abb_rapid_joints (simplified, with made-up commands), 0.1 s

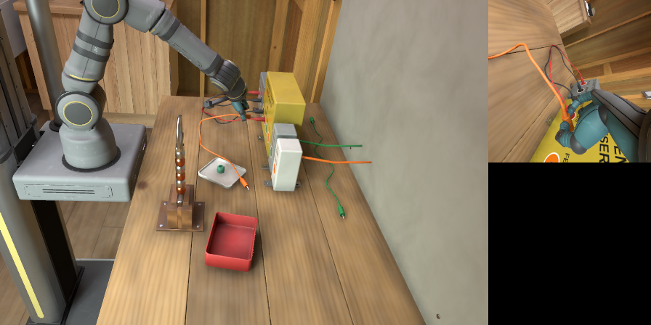R joints -7 13 0 116 63 37 -137, 487 145 101, 43 -2 -90, 6 100 0, 3, tips 17 27 90, 18 48 92, 6 38 53. Torso joints 519. Base. Camera 375 -840 644, 10 81 -58, 99 -6 8
MoveAbsJ [-6.7,13.1,0.2,116.4,63.0,36.6,-136.7], v10, fine, tool0;
g_MoveTo 2.8;
Set_thumb [17.5,27.2,90.4];
Set_index [18.4,47.5,91.7];
Set_middle [5.6,37.8,52.7];
Set_torso [519.0];
Set_base [0.0,0.0,0.0];

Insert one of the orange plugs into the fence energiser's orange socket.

MoveAbsJ [-4.6,22.1,0.4,111.8,65.5,37.8,-143.9], v400, fine, tool0;
g_MoveTo 0.0;
Set_thumb [19.1,39.4,85.1];
Set_index [17.3,35.7,84.6];
Set_middle [5.6,38.0,53.4];
Set_base [0.0,-0.1,0.0];
